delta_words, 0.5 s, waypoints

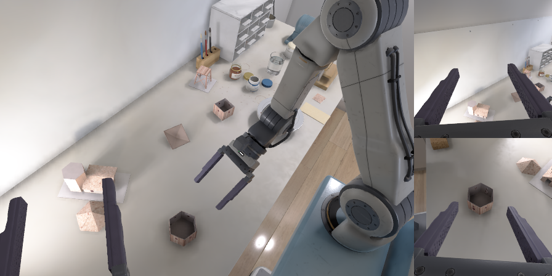R 69 635 332, -59 66 -47, -60 3 80, 80. L -125 294 135, -29 7 96, 96 -4 29, 80. Camera 1530, 8 78 62, 100 -10 0

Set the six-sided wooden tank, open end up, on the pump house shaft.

R left 54 down 77 near 50 tipaway 9 ccw 2 tipright 9 L right 0 tipaway 0
